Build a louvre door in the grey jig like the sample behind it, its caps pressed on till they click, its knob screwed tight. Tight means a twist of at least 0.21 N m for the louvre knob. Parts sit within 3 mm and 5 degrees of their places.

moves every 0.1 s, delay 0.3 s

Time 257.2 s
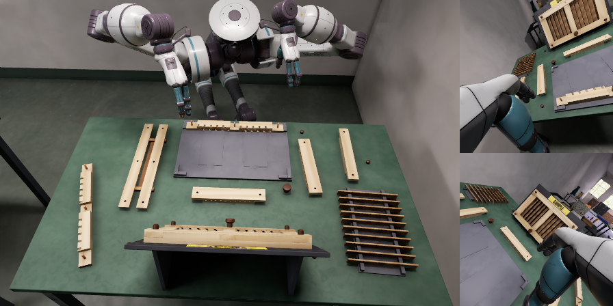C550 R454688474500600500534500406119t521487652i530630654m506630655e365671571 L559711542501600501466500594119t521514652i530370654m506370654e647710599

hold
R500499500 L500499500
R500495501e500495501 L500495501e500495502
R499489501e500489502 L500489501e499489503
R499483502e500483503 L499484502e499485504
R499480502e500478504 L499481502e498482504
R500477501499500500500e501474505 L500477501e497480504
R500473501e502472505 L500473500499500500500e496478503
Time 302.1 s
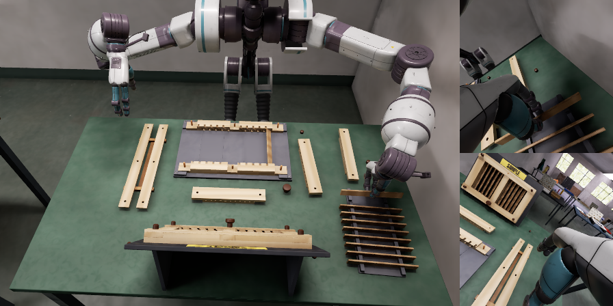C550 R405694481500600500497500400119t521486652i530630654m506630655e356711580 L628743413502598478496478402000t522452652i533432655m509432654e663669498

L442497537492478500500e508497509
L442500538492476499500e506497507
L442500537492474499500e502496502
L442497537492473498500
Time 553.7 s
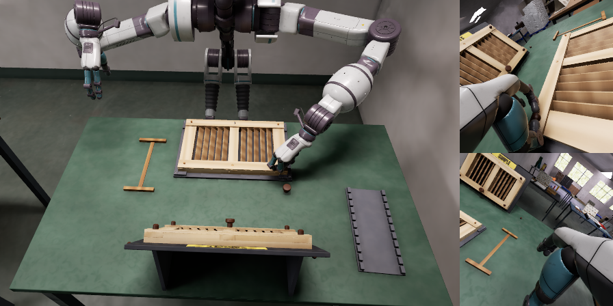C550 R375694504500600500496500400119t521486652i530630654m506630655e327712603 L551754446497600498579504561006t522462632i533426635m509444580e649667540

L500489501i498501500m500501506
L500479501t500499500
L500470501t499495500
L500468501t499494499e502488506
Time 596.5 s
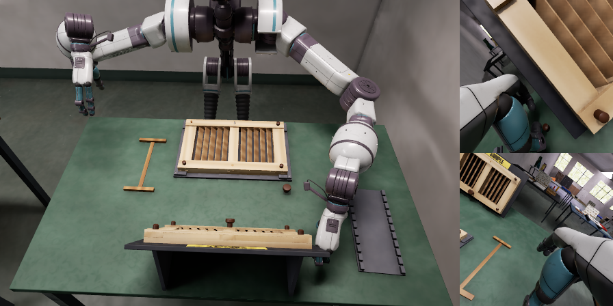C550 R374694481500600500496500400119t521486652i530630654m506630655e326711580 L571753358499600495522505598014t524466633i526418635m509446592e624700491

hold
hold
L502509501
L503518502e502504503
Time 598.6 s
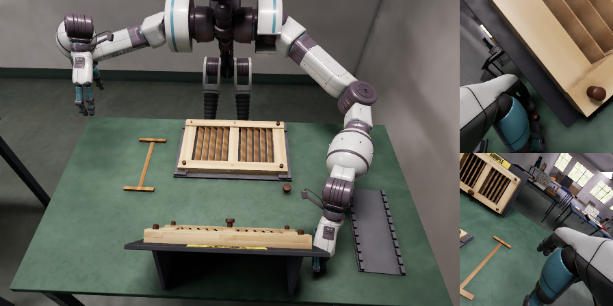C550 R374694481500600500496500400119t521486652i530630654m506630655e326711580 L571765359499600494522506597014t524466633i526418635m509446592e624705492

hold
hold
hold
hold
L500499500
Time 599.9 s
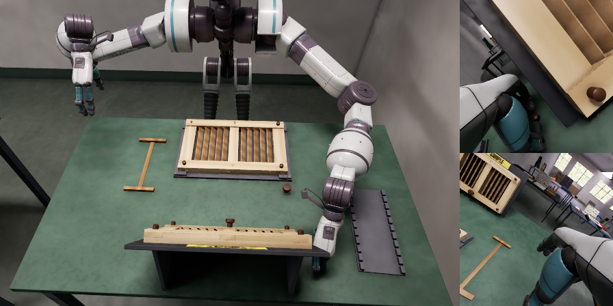C550 R374694481500600500496500400119t521486652i530630654m506630655e326711580 L571765359499600495522506597014t524466633i526418635m509446592e624705493

Li501505500
Lt500498500i501505500
Lt500497500i500505500
Lt500500499i500501500
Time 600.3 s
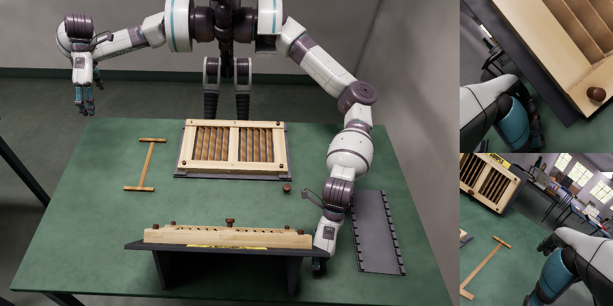C550 R374694481500600500496500400119t521486652i530630654m506630655e326711580 L571765359499600495522506597006t524461633i527425635m509446592e624705493

Lt500498498i500502498m500500499
Lt501495497i501504497m500501496
Lt501494497i501505497
Lt501493498i501506498m500500496
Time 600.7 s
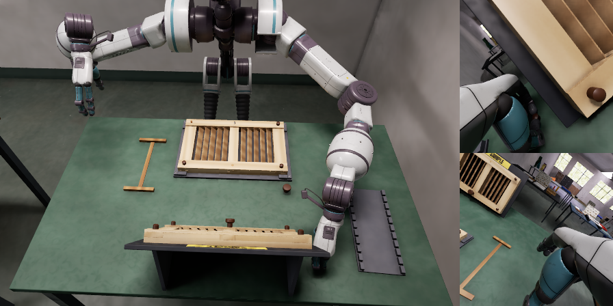C550 R374694481500600500496500400119t521486652i530630654m506630655e326711580 L571765359499600495522506597004t524461633i527428636m509446592e624705493

Lm500500496
L500496500m500500496
L500489500i501506497m500500496
L500478500m500500496
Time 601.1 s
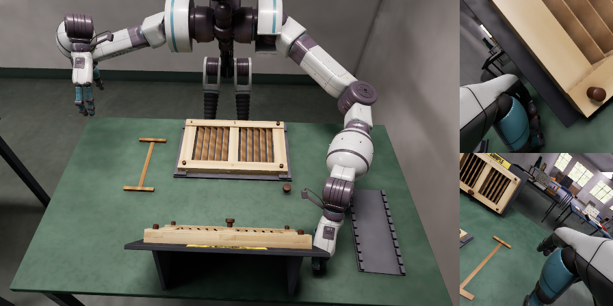C550 R374694481500600500496500400119t521486652i530630654m506630655e326711580 L571765359499600495522506597002t524460632i527428635m509446588e624705493

L500468500
L500459500m500500496
L500453500e504480498
L500455500e503480497
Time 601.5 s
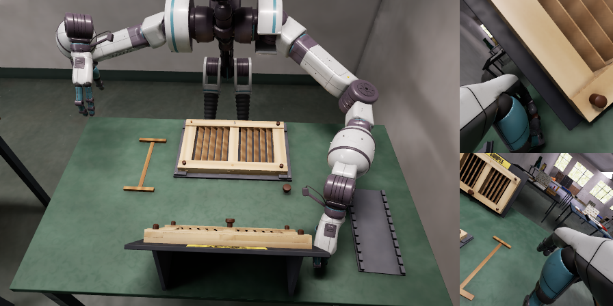C550 R374694481500600500496500400119t521486652i530630654m506630655e326711580 L571759359499600494522506597002t524459633i527429635m509446583e624703493

L500464500m500498499e501485497
L500479500e500491498
L500491500
hold
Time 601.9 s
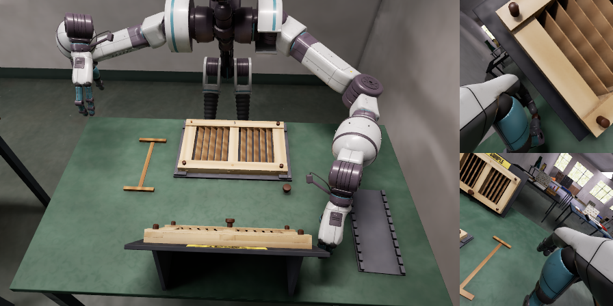C550 R374694481500600500496500400119t521486652i530630654m506630655e326711580 L571741359499600494522506597002t524459633i527429635m509446580e626696492

hold
hold
hold
Le502490500
Le504480500
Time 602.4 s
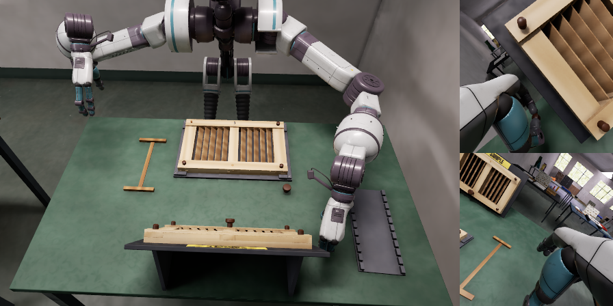C550 R374694481500600500496500400119t521486652i530630654m506630655e326711580 L571738359499600495522505597003t524459633i527429635m509444579e626694491

Le505473500
Le503473498
L499499499e502474499
Le500475498
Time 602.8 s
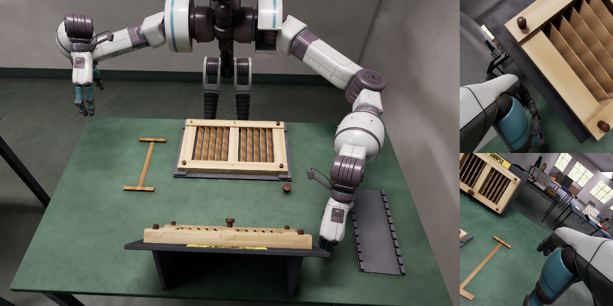C550 R374694481500600500496500400119t521486652i530630654m506630655e326711580 L571738359499600494522506597003t524459633i527429635m509444579e627690491

Le500475499
Le500475500
Le498475498
Le497475498
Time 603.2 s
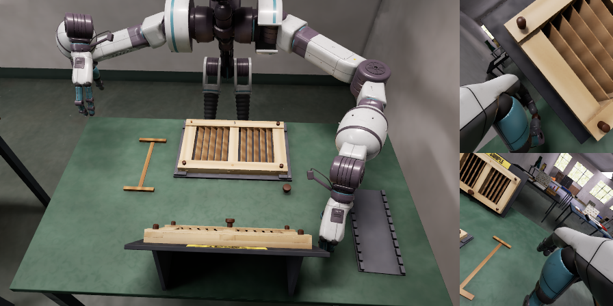C550 R374694481500600500496500400119t521486652i530630654m506630655e326711580 L571738359499600495522505598003t524459633i527429635m509444579e627680491

L499499500e496472499
Le495474498
Le494474497
Re500501500 Le493476498
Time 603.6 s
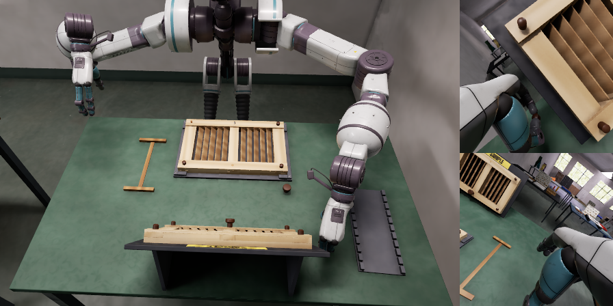C550 R374694481500600500496500400119t521486652i530630654m506630655e326711580 L572738359499600495521505598003t524459633i527429635m509444579e627670490

Le493480497
hold
hold
hold
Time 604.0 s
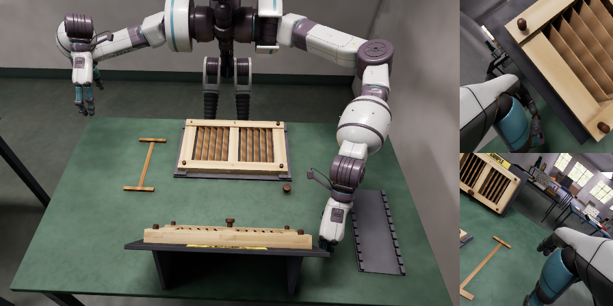C550 R374694481500600500496500400119t521486652i530630654m506630655e326711580 L571737359499600494521506598003t524459633i527429635m509444579e624659489

hold
L506500509500503500500
L512499519500507500500
L522498534500512500500e533504530
L528498545500517501500e540509538
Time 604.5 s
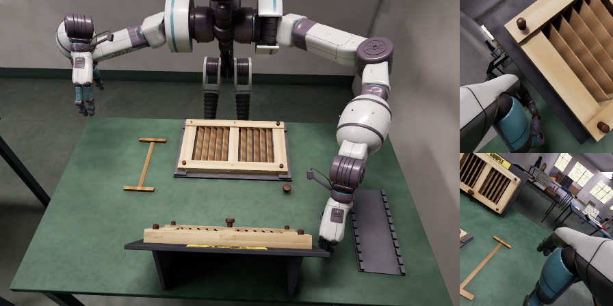C550 R374694481500600500496500400119t521486652i530630654m506630655e326711580 L571738359499600495521505598003t524459633i527429635m509444579e623657489

L533498553500522501500e544514546
L535499556500525500500e542519548
L534498557501528500500e537520547
L532498559501531500500e531520545
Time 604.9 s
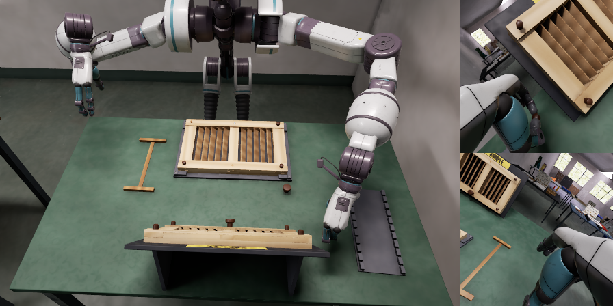C550 R374694481500600500496500400119t521486652i530630654m506630655e327712580 L578737371499600494536506593003t524459633i527429635m509444579e635658500

L525499561501533501500e525517539
L517498563502534501500
L503498562502535500500
L491499559502536500500
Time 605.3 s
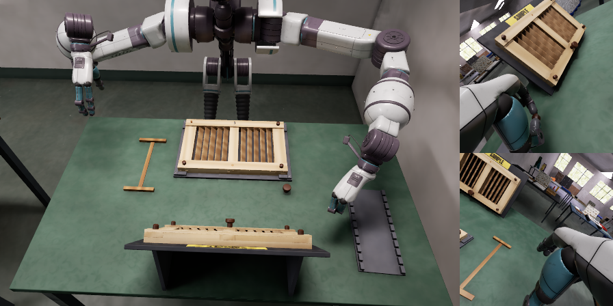C550 R374694481500600500496500400119t521486652i530630654m506630655e326712580 L591736394498600494568506573003t524459633i527429635m509444579e650666519

L478500553502536500500e503501506
L470501548502535500500
L462500541502535500500
L457501537502536499500
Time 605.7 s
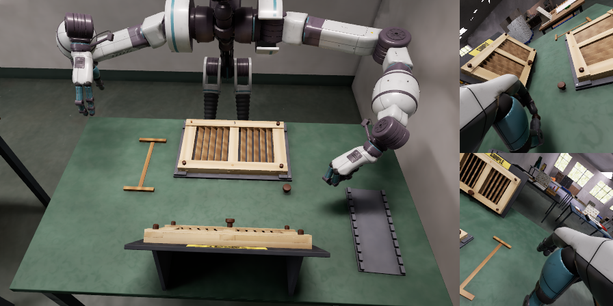C550 R374693481500600500496500400119t521486652i530630654m506630655e326712580 L593736419496600495594506534003t524459633i527429635m509444579e656671532

L454501532502536499500e485497470
L453501530502535500500e481495465
L453501529502535500500e480497465
L453501530502535500500e477497463
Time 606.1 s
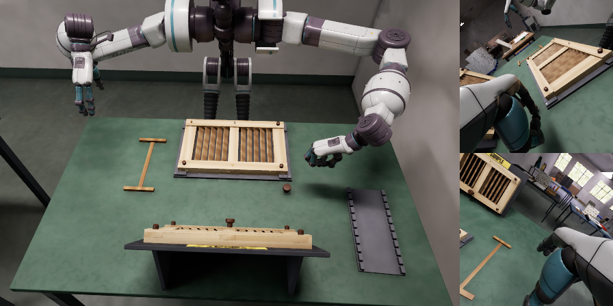C550 R374694481500600500496500400119t521486652i530630654m506630655e326711580 L579736436495600498599505486003t524459633i527429635m509444579e655671529

L453502530501535499500e474498461
L454500529501535499500e471497460
L453502530501535499500e469498460
L453500530501535500500e466495460
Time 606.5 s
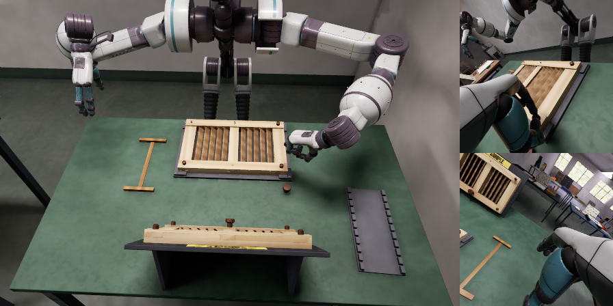C550 R374694481500600500496500400119t521486652i530630654m506630655e326711580 L561736448495600501581505442003t524459633i527429635m509444579e648669516

L453501530501535500500e460496458
L453500530501535499500e458496459
L452501530500535499500e452496458
L451502532500534500500e449497460
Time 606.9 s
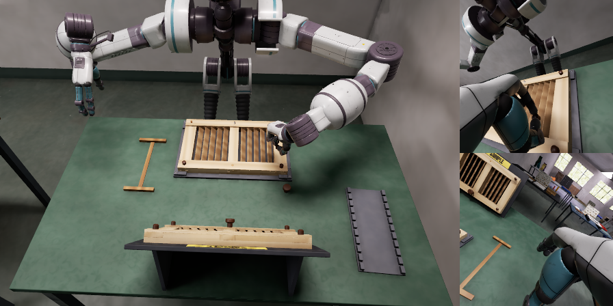C550 R374694481500600500496500400119t521486652i530630654m506630655e326711580 L542736460497600503544504411003t524459633i527429635m509444579e637668500

L450501532500534500500e445499461
L450500533501534500500e438498462
L449501534501534499500e433498464
L447499534500534500500e425498467
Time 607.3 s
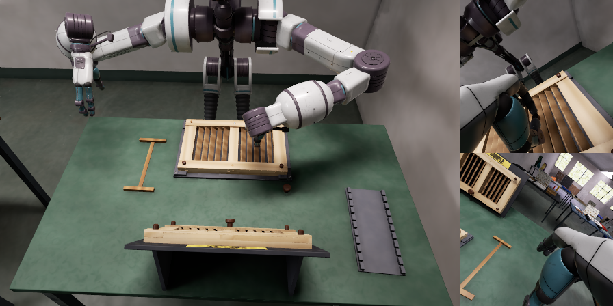C550 R374694481500600501496501400119t521486652i530630654m506630655e326711580 L523737472500600504497504400003t524459633i527429635m509444579e618666484

L445501536500534500500e422498471
L444502537500533500500e415499476
L443500537500531500500e413499482
L444502538500528501500e413497489
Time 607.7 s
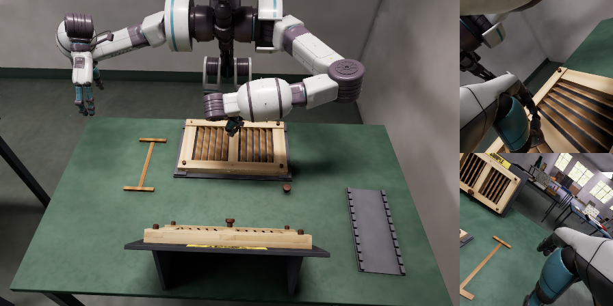C550 R374693481500600500496500400119t521486652i530630654m506630655e326711580 L503737485502600504451505413003t524459633i527429635m509444579e592665468

L444501538500526501500e412481497
L446502536500524501500e414479504
L453508532500519500500e427502506
L463516525500514501500e449535504
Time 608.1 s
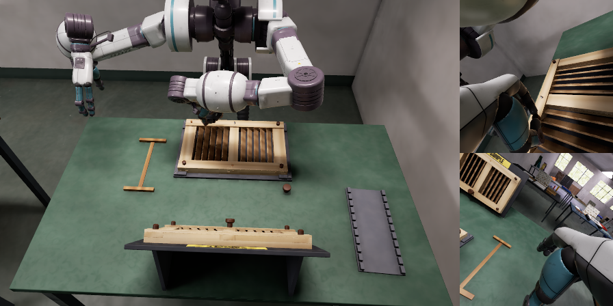C550 R374694481500600501496501400119t521486652i530630654m506630655e326711580 L480738499504600503418505442003t524459633i527429635m509444579e557665460

L479523514500508501500e474552501
L491524505e492550500
L499517501e500532500
hold
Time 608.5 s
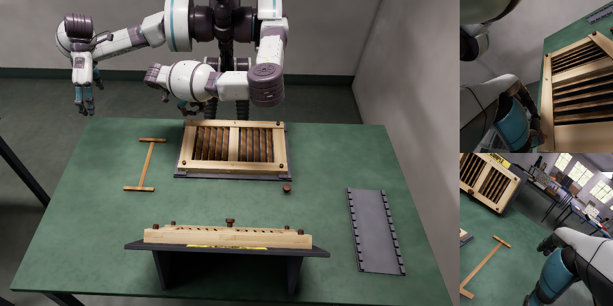C550 R374694481500600500496500400119t521486652i530630654m506630655e326711580 L460741512506600502406506468003t524459633i527429635m509444579e527665461

L500500500
hold
hold
L500501499
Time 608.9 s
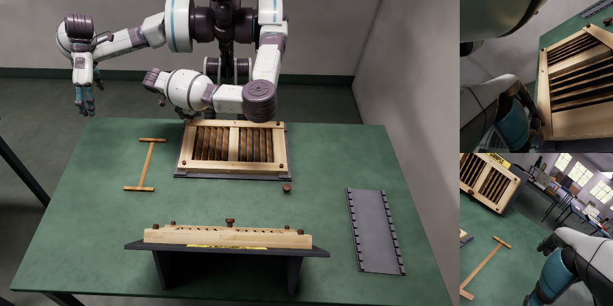C550 R374694481500600500496500400119t521486652i530630654m506630655e326711580 L458747513505600502405505470003t524459633i527429635m509444579e525679461

L498502498
L497504498
L497505497499500500500
L498505498
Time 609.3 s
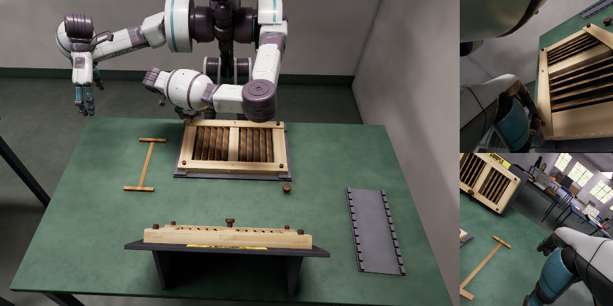C550 R374694481500600500496500400119t521486652i530630654m506630655e326712580 L458747513505600501405505470003t524459633i527429635m509444579e525679461

L499505499
L500506500
L501506500
L500504500
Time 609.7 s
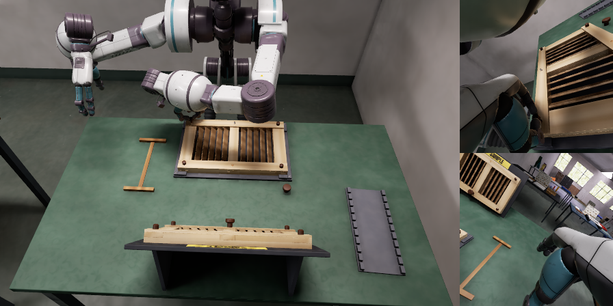C550 R374694481500600500496500400119t521486652i530630654m506630655e326712580 L456749512505600501405505470003t524459633i527429635m509444579e524680461

L500502501
L500502501
L501502500
L501501498
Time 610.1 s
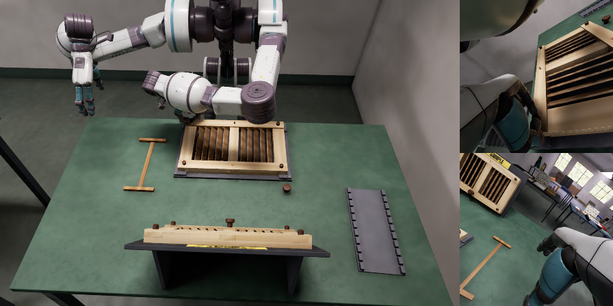C550 R374694481500600500496500400119t521486652i530630654m506630655e326712580 L457751512505600501405505470003t524459633i527429635m509444579e524681461

L500500498
L499500499
L498501500
L499502500
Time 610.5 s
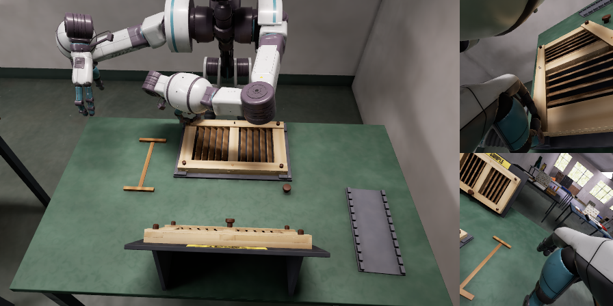C550 R374694481500600500496500400119t521486652i530630654m506630655e326712580 L457752512505600501405505470003t524459633i527429635m509444579e524682461

L500502500
hold
hold
Lt502490496i502510495
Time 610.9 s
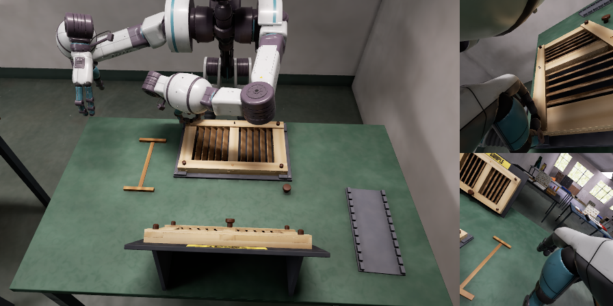C550 R374694481500600500496500400119t521486652i530630654m506630655e326712580 L456752512505600501405505470003t524459633i527429635m509444579e524682461

L500501500t502485493i503515492e502507500
L500502500t502484493e502515501
L500504500t502483492i503516491e503519501
L500506500t503483492e503516501
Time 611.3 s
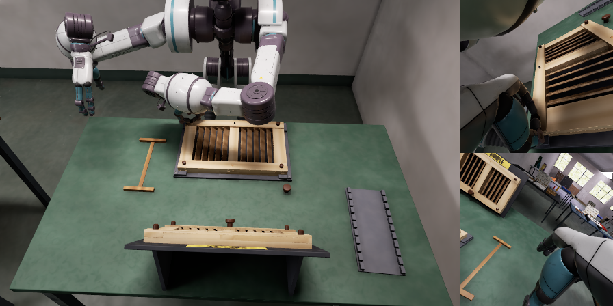C550 R374694481500600500496500400119t521486652i530630654m506630655e326712580 L457752512505600501405505470002t524459633i527429635m509444579e524682461

L500507500e501511501
L500508499
L500510498
L500500499
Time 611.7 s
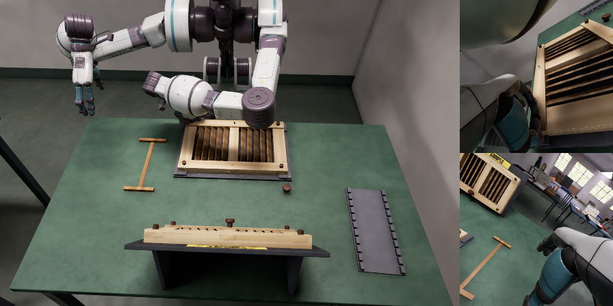C550 R374694481500600500496500400119t521486652i530630654m506630655e326712580 L456753513504600501405504470002t523459632i531429635m509444579e525688462

hold
hold
hold
hold
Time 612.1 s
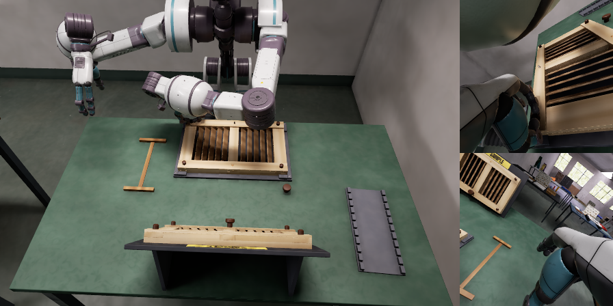C550 R374694481500600500496500400119t521486652i530630654m506630655e326712580 L456753512505600500405504470001t522458632i532430635m509444579e525689462

hold
Lt503489496i498512494
Lt501497499i499503499
Lt500501500i501500500
L500501500i501499500
Lt501501500i501499500
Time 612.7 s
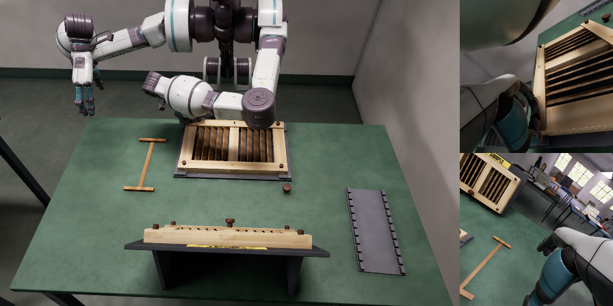C550 R374694481500600500496500400119t521486652i530630654m506630655e326712580 L456753512505600501405505470001t522458632i532430635m509444579e525689462

Li500499500
Lt501504500i500495500m500500501
Lt502508500i499489500m500501506
Lt503512500i496487500m500500507
Lt502511500i496488500m500500507
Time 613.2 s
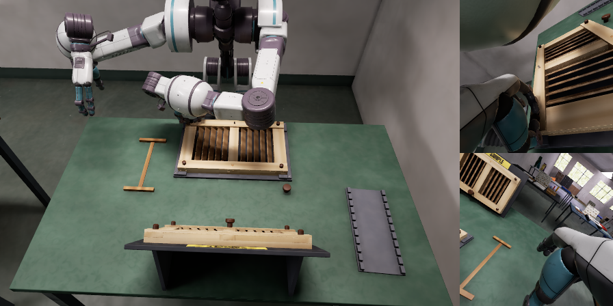C550 R374694481500600500496500400119t521486652i530630654m506630655e326712580 L456753512505600501405505470004t521460633i532428635m509444579e525689462

Lt501509501i495490500m500500507
Lt500504501i496494500m500501506
Lm500501505
hold
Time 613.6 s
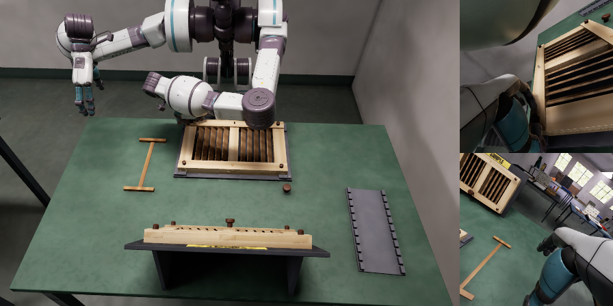C550 R374694481500600500496500400119t521486652i530630654m506630655e326712580 L457753512505600501405504470021t524471633i529415635m509445586e525689462

L500497500t500499500
L500487500
L502475498500498500500
L508465493500492500500e515472495
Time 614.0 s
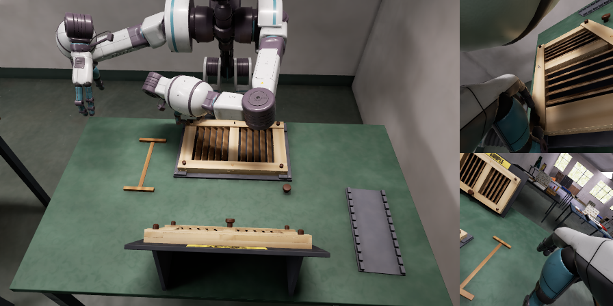C550 R374694481500600500496500400119t521486652i530630654m506630655e326712580 L457753512504600501405504470028t524475634i525409635m509446592e525689462

L517465485500484500500e530448493
L531476471500475500500e556451492
L542489461501469500500e574474495
L547499457502466500500e584496499
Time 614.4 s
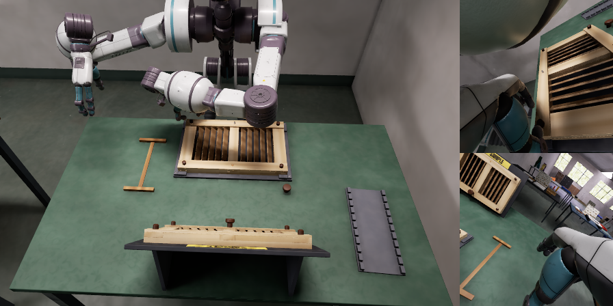C550 R374694481500600500496500400119t521486652i530630654m506630655e326712580 L458744511504600501406504466027t524474633i525409635m509446593e527683461

L545500458501465500500e582500504
L541501462501465500500e576502509
L538500465500465500500e573502514
L536499467500465500500e566501517
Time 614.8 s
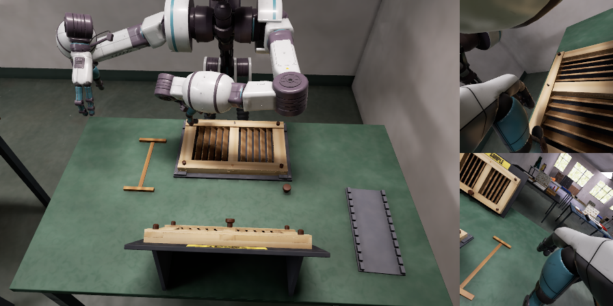C550 R374694481500600500496500400119t521486652i530630654m506630655e327712580 L472738498503600502427504432027t524474633i525409635m509446593e554670459

L536501468500464500500e563501520
L535501469501465500500e562503523
L534499468500465500500e559501526
L533500470500465500500e555501528
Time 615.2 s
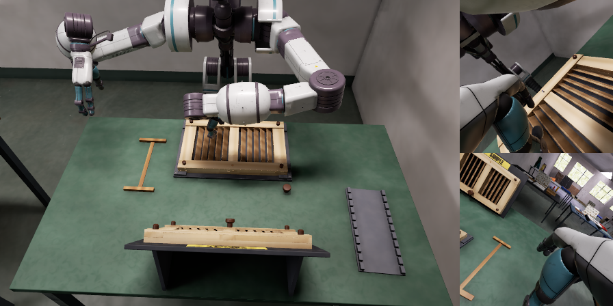C550 R374693481500600500496500400119t521486652i530630654m506630655e327712580 L488738484502600504468504405027t524474633i525409635m509446593e583671465

L533501470500465500500e553501530
L534500470500465500500e550500532
L534501470500465500500e547501533
L534499469500465501500e543499534
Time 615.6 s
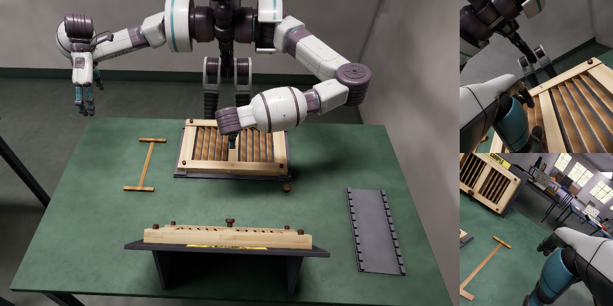C550 R374694481500600500496500400119t521486652i530630654m506630655e326712580 L502738472500600504517504402027t524474633i525409635m509446593e606672475

L534500470500465501500e542501536
L535499469499465501500e537499535
L536501469499465500500e534500535
L537500467499465500500e532498535
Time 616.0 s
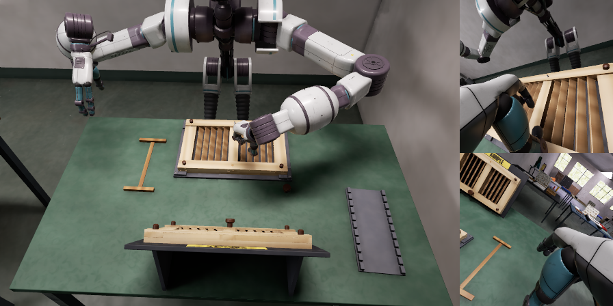C550 R374694481500600500496500400119t521486652i530630654m506630655e326712580 L516739460498600504562505422027t524474633i525409635m509446593e625672489

L538500465499465500500e528500533
L541501463500465500500e526500533
L543500461499466500500e521498529
L543506462499468500500e518499526
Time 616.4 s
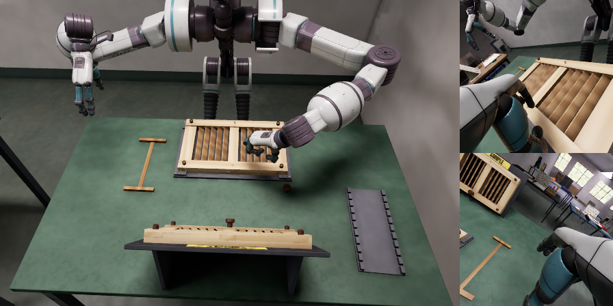C550 R374693481500600500496500400119t521486652i530630654m506630655e326712580 L530738447497600503592504461027t524474633i525409635m509446593e639671503

L539514466499472500500e514502521
L526521476499478500500
L514527486499485500500
L504531495499493499500
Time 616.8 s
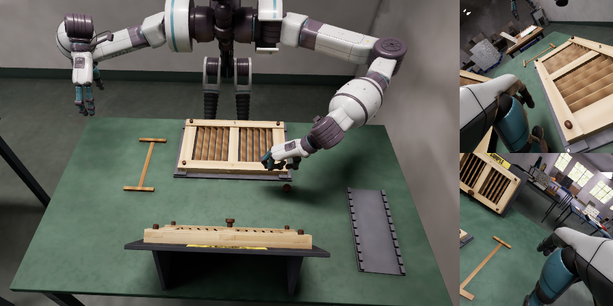C550 R374694481500600500496500400119t521486652i530630654m506630655e326712580 L548739432496600501600504508027t524474633i525409635m509446593e647671515

L501526499
L499515501499500500500
hold
L499500500
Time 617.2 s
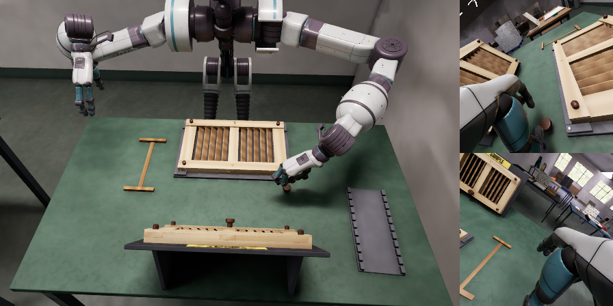C550 R374694481500600500496500400119t521486652i530630654m506630655e327712580 L555749425496600501595504531027t524474633i525409635m509446593e649674518

hold
hold
hold
L499509500
